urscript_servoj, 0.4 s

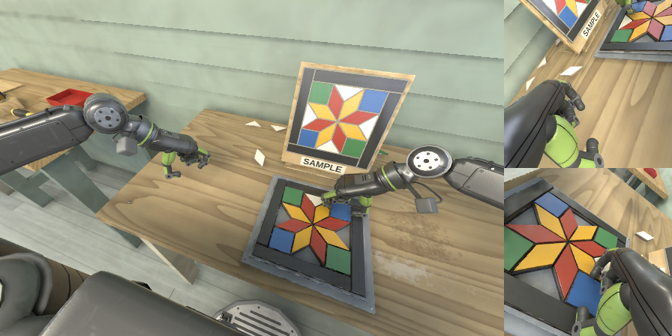R joints 91 46 -102 99 121 -55 -48, 428 -114 15, -11 0 -99, 1 100 0, 29, tips 16 17 108, 17 78 109, 6 45 63, -10 43 56, -22 41 51. L joints 91 91 -87 125 104 -58 -8, 362 296 91, -8 -8 -99, -75 66 1, 28, tips 16 -17 106, 16 -77 107, 7 -43 74, -10 -41 66, -21 -40 59. Torso joints 347. Base. Camera 97 27 476, 64 23 -73, 33 -94 0
servoj([1.5891, 0.8111, -1.7795, 1.7306, 2.1067, -0.9589, -0.8309]) # right
rq_move(177) # right
set_thumb([0.016, 0.017, 0.108]) # right
set_index([0.017, 0.078, 0.109]) # right
set_middle([0.006, 0.045, 0.063]) # right
set_ring([-0.010, 0.043, 0.056]) # right
set_little([-0.022, 0.041, 0.051]) # right
servoj([1.5834, 1.5937, -1.5099, 2.1790, 1.8127, -1.0103, -0.1422]) # left
rq_move(181) # left
set_thumb([0.016, -0.017, 0.106]) # left
set_index([0.016, -0.077, 0.107]) # left
set_middle([0.007, -0.043, 0.074]) # left
set_ring([-0.010, -0.041, 0.066]) # left
set_little([-0.021, -0.040, 0.059]) # left
set_torso([0.347])
set_base([0.000, 0.000, 0.0000])

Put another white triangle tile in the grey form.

servoj([1.6199, 0.8203, -1.7728, 1.7617, 2.0902, -0.9453, -0.7426]) # right
rq_move(182) # right
set_thumb([0.016, 0.018, 0.108]) # right
set_index([0.015, 0.077, 0.111]) # right
set_middle([0.006, 0.043, 0.074]) # right
set_ring([-0.010, 0.041, 0.065]) # right
set_little([-0.021, 0.039, 0.059]) # right
rq_move(180) # left
set_ring([-0.010, -0.040, 0.065]) # left
set_little([-0.021, -0.040, 0.060]) # left
set_base([0.000, 0.000, 0.0005])
